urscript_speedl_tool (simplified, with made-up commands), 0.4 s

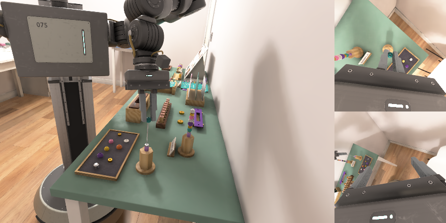R -611 67 420, 52 72 -46, -82 27 -50, 110. L -29 231 455, 11 93 -34, -95 0 -32, 14. Base. Camera 407, 4 42 91, 100 -9 0

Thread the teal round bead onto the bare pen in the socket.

right: speedl(in_tool([0.000, 0.000, 0.000, 0.00, 0.00, 0.00]), a=5)
right: rq_move(0)
left: speedl(in_tool([-0.003, 0.000, 0.008, 0.00, 0.00, 0.00]), a=5)
left: rq_move(255)
set_base([0.000, 0.000, 0.000])
